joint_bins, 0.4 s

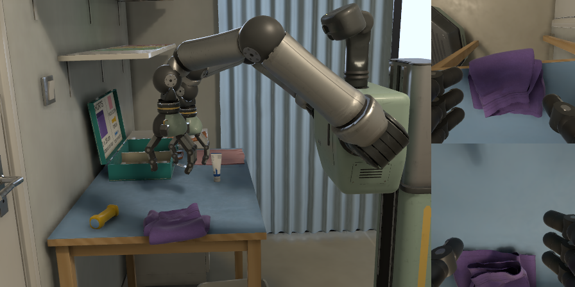R joints 131 36 -124 102 -76 30 -29, 531 -237 937, -1 1 -100, -100 3 1, 79, tips 0 -49 145, 23 47 147, 0 48 146, -23 47 147. L joints 134 7 -124 83 -71 46 -28, 564 57 1001, 0 1 -100, 99 -14 0, 79, tips 0 49 145, 23 -47 147, 0 -47 147, -23 -47 147. Torso joints 588. Base. Camera 439 1238 1352, 0 -97 -24, -100 0 -3

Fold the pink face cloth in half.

128 128 128 128 128 128 128 161 128 128 128 128 128 128 128 128 128 128 128 128 127 129 129 127 126 127 135 160 128 128 128 128 128 128 128 128 128 128 128 128 128 128 128 128
